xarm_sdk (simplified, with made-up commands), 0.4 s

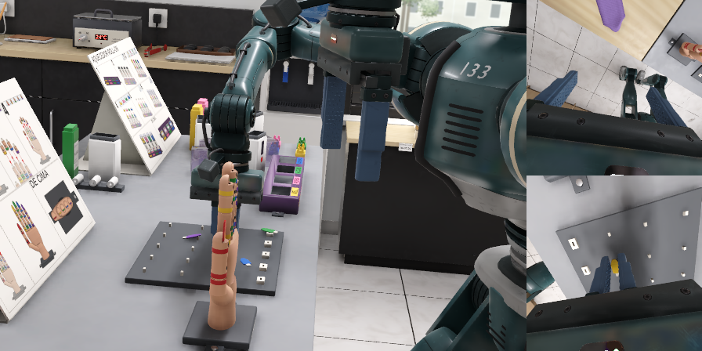R 413 -145 56, 2 9 -100, 95 -30 -1, 13. L 379 340 332, 0 0 -100, 0 -100 0, 110. Base. Camera 619 1072 512, -20 -94 -27, -98 19 7
right.set_servo_cartesian([413.3, -144.6, 55.9, -179.6, -5.0, 72.7])
right.set_gripper_position(103)
left.set_servo_cartesian([379.3, 340.2, 331.7, 180.0, -0.1, 0.1])
left.set_gripper_position(850)
base.move(0.0, 0.0, 0.0)

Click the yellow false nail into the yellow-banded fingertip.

right.set_servo_cartesian([427.7, -174.7, 59.6, -179.5, -9.7, 112.3])
right.set_gripper_position(80)
left.set_servo_cartesian([379.3, 340.1, 331.9, 180.0, -0.1, 0.1])
base.move(-0.2, 0.1, 0.0)
